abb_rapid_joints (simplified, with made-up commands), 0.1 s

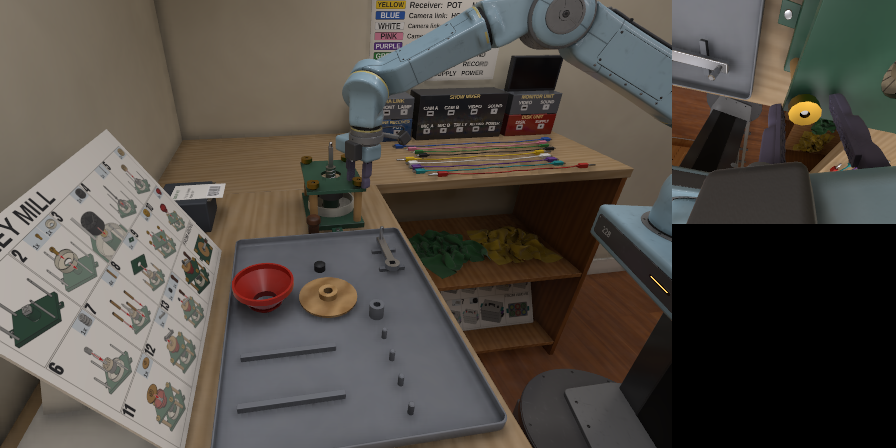R joints 7 56 7 63 -27 72 -63, 717 -45 117, 0 0 -100, 68 -74 0, 39. Torso joints 581. Camera 710 713 451, 8 -86 -50, -100 -9 0
MoveAbsJ [7.2,55.6,7.2,63.3,-26.9,72.4,-62.6], v10, fine, tool0;
g_MoveTo 39.5;
Set_torso [581.3];

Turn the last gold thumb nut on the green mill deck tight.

MoveAbsJ [10.6,55.4,12.9,64.6,-32.2,72.1,-86.3], v300, fine, tool0;
